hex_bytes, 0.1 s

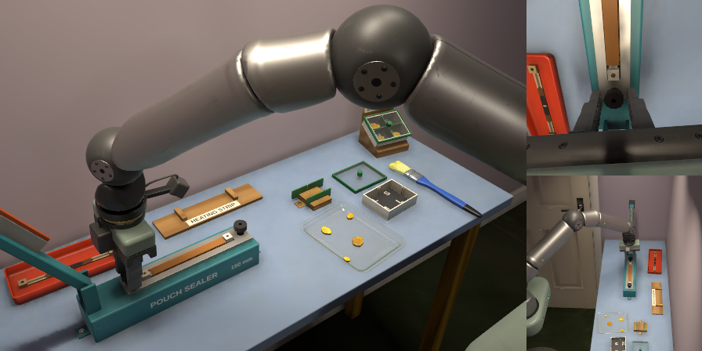R -203 605 578, -7 100 2, 60 6 -80, 31. Camera 685, 1 58 81, 100 -1 0

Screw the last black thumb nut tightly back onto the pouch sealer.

7FD8098067FF80052EB7E
